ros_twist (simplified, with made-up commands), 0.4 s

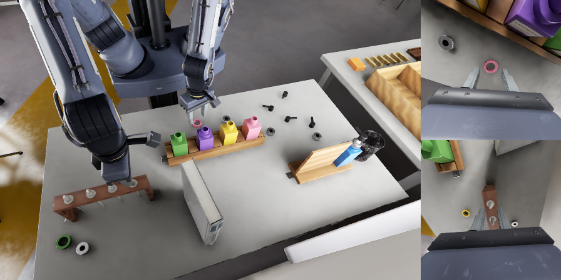R 531 -271 168, 0 0 -100, 98 -20 0, 28. L 333 8 46, 0 0 -100, 19 -98 0, 50. Base. Camera 826 -215 693, -48 28 -83, 44 90 5

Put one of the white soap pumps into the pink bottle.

right_twist: {linear: {x: 0.001, y: -0.001, z: 0.000}, angular: {x: 0.00, y: 0.00, z: 0.00}}
right_gripper: {position: 0.028}
left_twist: {linear: {x: 0.000, y: 0.000, z: -0.067}, angular: {x: 0.00, y: 0.00, z: 0.00}}
left_gripper: {position: 0.050}
cmd_vel: {linear: {x: 0.000, y: 0.000}, angular: {z: 0.000}}
